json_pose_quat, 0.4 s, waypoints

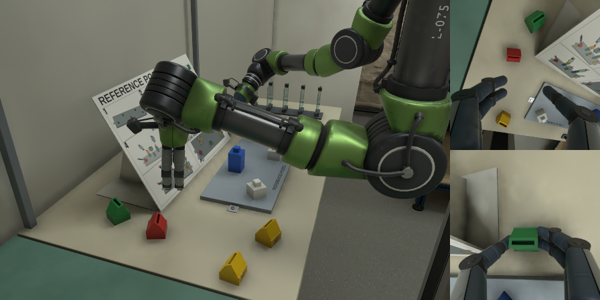R 594 -308 28, 40 21 -89, 8 -98 -19, 35, tips 0 -25 144, 12 26 146, -12 27 146. L 467 201 151, 15 -14 -98, 45 -87 20, 58, tips 0 38 145, 12 -37 146, -12 -37 147. Base. Camera 81 751 550, 39 -79 -47, -90 -44 0
{"right": {"position": [0.594, -0.308, 0.028], "rotation": [0.102, -0.973, -0.021, -0.206], "gripper": 0.035, "thumb": [0.000, -0.025, 0.144], "index": [0.012, 0.026, 0.146], "middle": [-0.012, 0.027, 0.146]}, "left": {"position": [0.467, 0.201, 0.151], "rotation": [0.088, 0.965, 0.241, 0.057], "gripper": 0.058, "thumb": [0.000, 0.038, 0.145], "index": [0.012, -0.037, 0.146], "middle": [-0.012, -0.037, 0.147]}, "base": [0.000, 0.000, 0.000]}

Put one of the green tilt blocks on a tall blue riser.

{"right": {"position": [0.593, -0.308, 0.036], "rotation": [0.101, -0.973, -0.017, -0.207], "gripper": 0.019, "thumb": [0.000, -0.006, 0.138], "index": [0.012, 0.008, 0.141], "middle": [-0.012, 0.008, 0.140]}, "left": {"gripper": 0.059, "middle": [-0.012, -0.038, 0.146]}}
